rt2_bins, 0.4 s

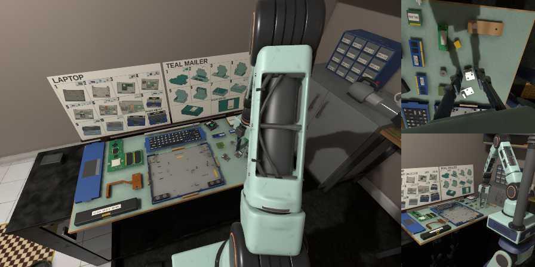R 455 -180 43, 0 0 -100, -92 -40 0, 36. Base. Camera -2 117 685, 68 -16 -72, -23 -97 0

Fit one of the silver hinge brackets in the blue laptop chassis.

0 127 128 128 128 128 128 224 128 128 128
